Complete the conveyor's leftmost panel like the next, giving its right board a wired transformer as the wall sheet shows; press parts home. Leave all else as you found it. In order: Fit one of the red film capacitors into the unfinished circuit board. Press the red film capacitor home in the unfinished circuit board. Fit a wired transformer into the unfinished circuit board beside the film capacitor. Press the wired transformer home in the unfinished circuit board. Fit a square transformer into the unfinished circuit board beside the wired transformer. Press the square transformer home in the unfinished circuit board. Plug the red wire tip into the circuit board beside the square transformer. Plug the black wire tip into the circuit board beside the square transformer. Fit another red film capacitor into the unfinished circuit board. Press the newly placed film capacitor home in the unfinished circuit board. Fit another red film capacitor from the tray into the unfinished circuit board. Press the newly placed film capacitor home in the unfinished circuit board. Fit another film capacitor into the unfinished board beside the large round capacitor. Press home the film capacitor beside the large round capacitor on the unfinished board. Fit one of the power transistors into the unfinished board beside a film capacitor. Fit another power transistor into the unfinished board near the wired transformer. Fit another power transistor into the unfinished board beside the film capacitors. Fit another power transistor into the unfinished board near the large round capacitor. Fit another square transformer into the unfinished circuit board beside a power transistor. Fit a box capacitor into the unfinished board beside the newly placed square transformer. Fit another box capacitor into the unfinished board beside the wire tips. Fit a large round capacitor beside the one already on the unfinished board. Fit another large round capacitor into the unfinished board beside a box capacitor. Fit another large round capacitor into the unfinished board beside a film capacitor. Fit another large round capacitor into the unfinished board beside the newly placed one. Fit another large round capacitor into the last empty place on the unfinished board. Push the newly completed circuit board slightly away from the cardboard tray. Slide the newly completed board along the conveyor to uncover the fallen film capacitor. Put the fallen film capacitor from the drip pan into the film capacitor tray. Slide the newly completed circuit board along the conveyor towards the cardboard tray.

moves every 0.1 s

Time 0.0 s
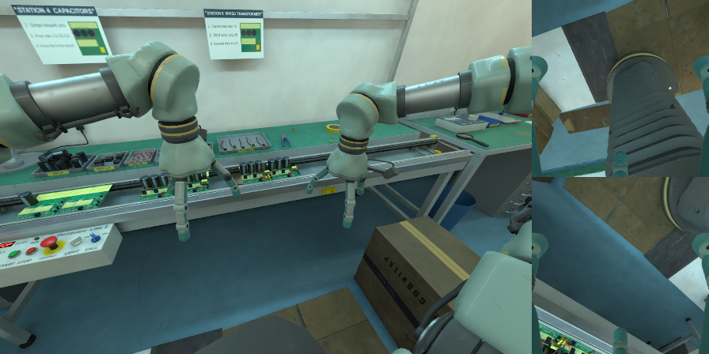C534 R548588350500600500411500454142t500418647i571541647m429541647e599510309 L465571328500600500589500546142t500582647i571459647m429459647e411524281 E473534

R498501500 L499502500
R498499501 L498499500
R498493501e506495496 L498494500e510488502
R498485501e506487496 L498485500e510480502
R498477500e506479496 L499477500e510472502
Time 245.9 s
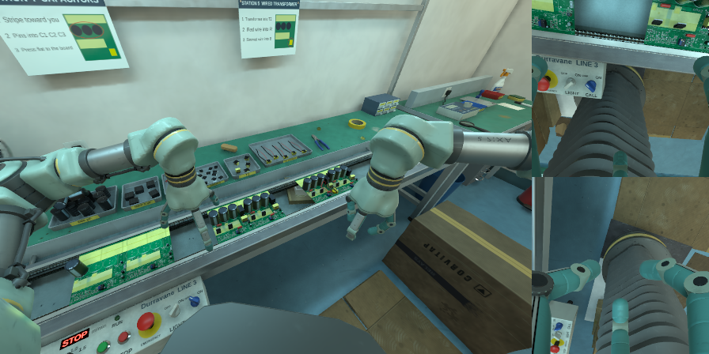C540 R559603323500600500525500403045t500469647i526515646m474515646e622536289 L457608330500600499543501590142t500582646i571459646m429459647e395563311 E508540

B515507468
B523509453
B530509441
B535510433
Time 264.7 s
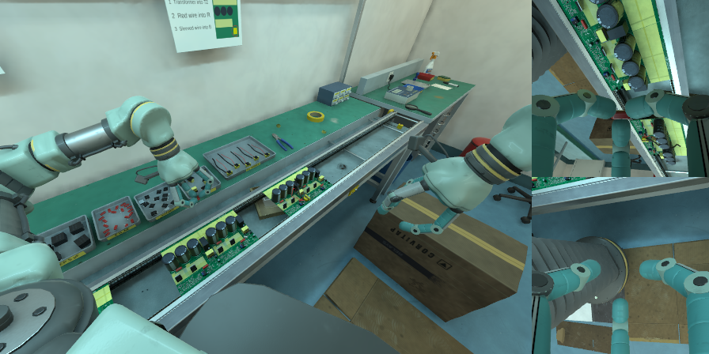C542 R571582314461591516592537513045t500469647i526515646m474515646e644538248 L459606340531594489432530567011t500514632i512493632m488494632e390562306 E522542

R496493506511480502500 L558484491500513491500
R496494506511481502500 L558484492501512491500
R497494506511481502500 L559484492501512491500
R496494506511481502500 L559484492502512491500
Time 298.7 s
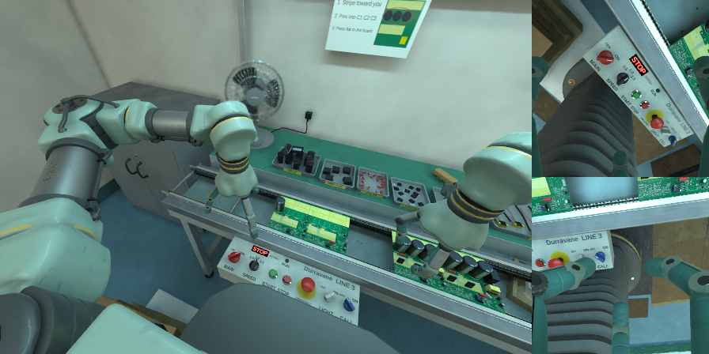C543 R585601299500600500551500414055t500464647i530518647m469518647e643536247 L486605329500600501549500587142t500582647i570459647m430459647e425547330 E522542

Lt500494500i497502500m503502500
R502500499 Lt500487500i490506500m510506500
hold
Lt500491499i491505499m509505499
Lt500494499i492505499m509505499
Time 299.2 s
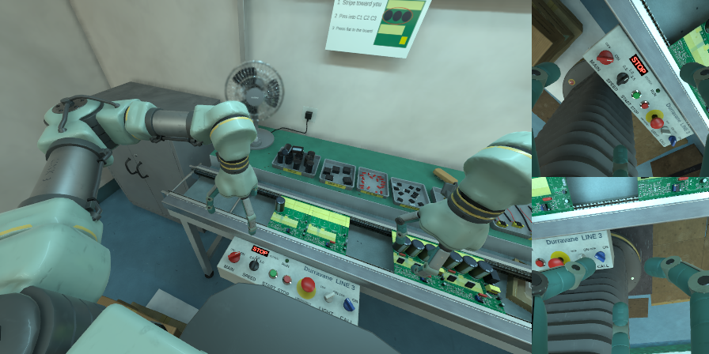C543 R585600299500600500551500414055t500464647i530518647m469518647e643536247 L486605329500600501549500587123t500569647i560465647m440465647e425547330 E522542

R503501500 Lt500495500i491505500m509505500
Lt500495500i490506500m510506500
Lt500494500i490506500m511506500
Lt500492500i491505500m504502500
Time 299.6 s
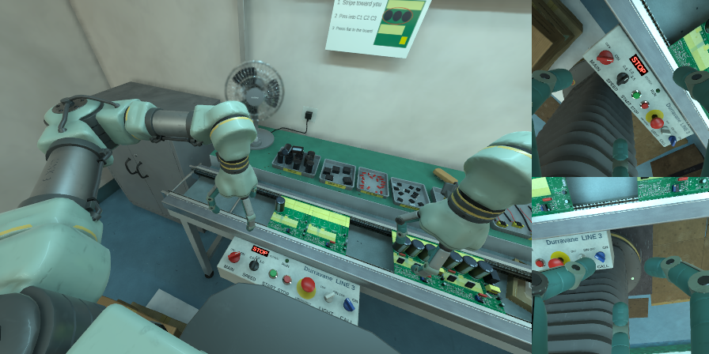C543 R585600299500600500551500414055t500464647i530518647m469518647e643536247 L486605329500600501549500587101t500563647i549471647m451472647e425547330 E522542

Lt500492500i496502500m504502500
Lt500492500i497502500m503502500
Lt500502500m502501500
Lt500500501i493504499m507504499
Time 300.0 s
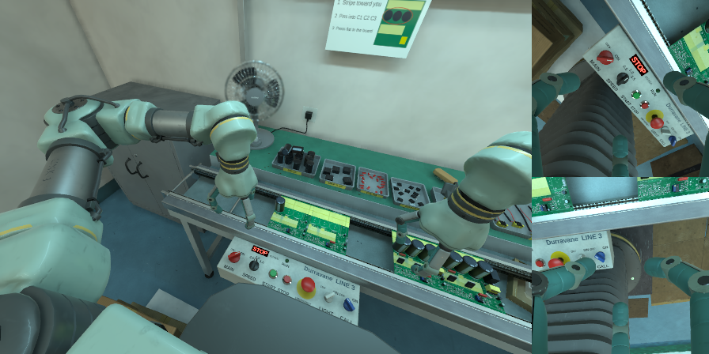C543 R585600299500600500551500414055t500464647i530518647m469518647e643536247 L486605329500600501549500587089t500554647i544474647m455474647e425547330 E522542

Lt500499500i499500500m501501500
Lt500495500
Lt500495499 B500499497
Lt500499500i500501500m501500500 B501494487
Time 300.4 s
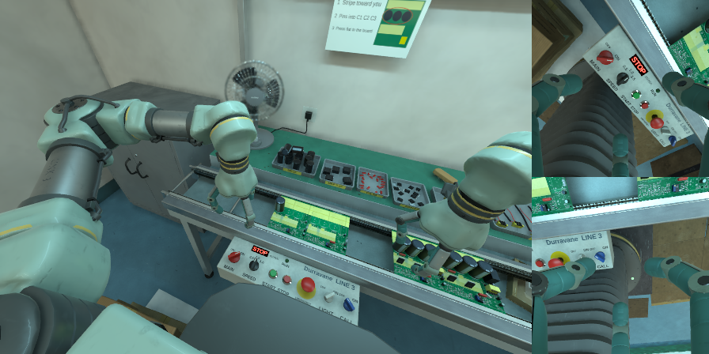C543 R585600299500600500551500414055t500464647i530518647m469518647e643536247 L487605329500600501549500587085t500552647i543475647m457475647e425547330 E522542

Lt500498500i501500500m499500500 B503487473
B504480458
B504475446
B505470436
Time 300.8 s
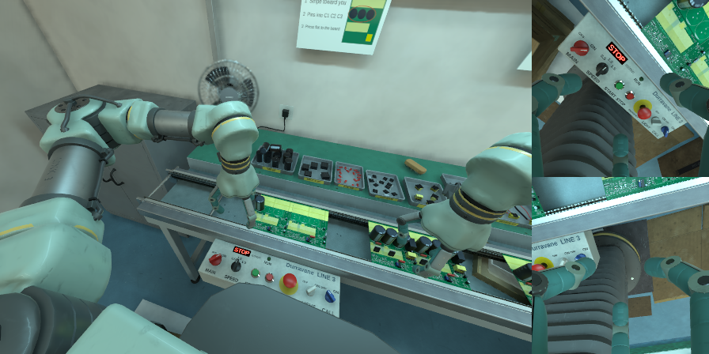C543 R586600299500600500551500414055t500464647i530517647m469518647e645536245 L488605329500600500549500587084t500551647i543475647m457475647e427547330 E522542

R502500499500500500500 B505466430
B505464425
R501500499 B505464424
B505466425
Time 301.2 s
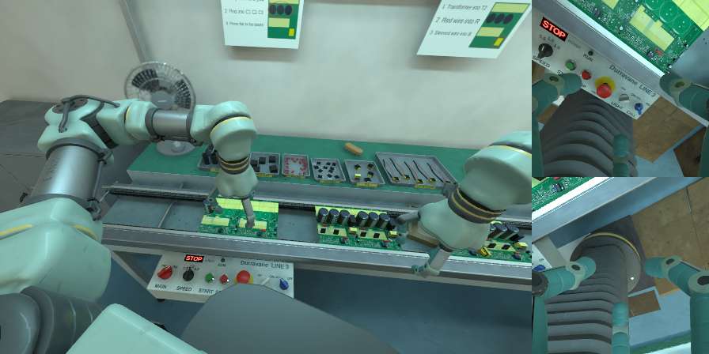C543 R585600299500600500551500414055t500464647i530517647m469518647e643535246 L486605329500600500549500587085t500551647i543475647m456475647e425547329 E522542

B505468430
B505468434
B505469442
L499509516 B504479458
